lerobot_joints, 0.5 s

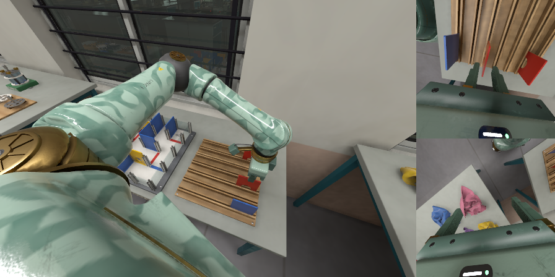R joints 115 -20 68 97 3 154 30, 403 -412 461, 0 0 -100, 0 100 0, 110. L joints 99 27 -110 109 110 -85 38, 419 92 132, 0 0 -100, 94 35 0, 28. Torso joints 326. Base. Head 41 48. Camera 131 51 592, 51 44 -74, 65 -76 0
{"right_j1.pos": 114.7, "right_j2.pos": -20.1, "right_j3.pos": 67.5, "right_j4.pos": 96.5, "right_j5.pos": 3.1, "right_j6.pos": 154.2, "right_j7.pos": 30.0, "right_grip.pos": 100, "left_j1.pos": 99.3, "left_j2.pos": 26.7, "left_j3.pos": -110.3, "left_j4.pos": 109.2, "left_j5.pos": 109.5, "left_j6.pos": -84.6, "left_j7.pos": 37.7, "left_grip.pos": 26, "t1.pos": 325.6, "forward.pos": 0.0, "left.pos": 0.0, "turn_left.pos": 0.0, "pan.pos": 40.6, "tilt.pos": 47.6}

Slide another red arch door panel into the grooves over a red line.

{"right_j1.pos": 114.7, "right_j2.pos": -20.1, "right_j3.pos": 67.5, "right_j4.pos": 96.6, "right_j5.pos": 3.1, "right_j6.pos": 154.2, "right_j7.pos": 30.0, "right_grip.pos": 100, "left_j1.pos": 93.4, "left_j2.pos": 25.8, "left_j3.pos": -111.8, "left_j4.pos": 106.1, "left_j5.pos": 102.9, "left_j6.pos": -81.5, "left_j7.pos": 36.4, "left_grip.pos": 13, "t1.pos": 325.6, "forward.pos": 0.0, "left.pos": 0.0, "turn_left.pos": 0.0, "pan.pos": 40.5, "tilt.pos": 47.6}
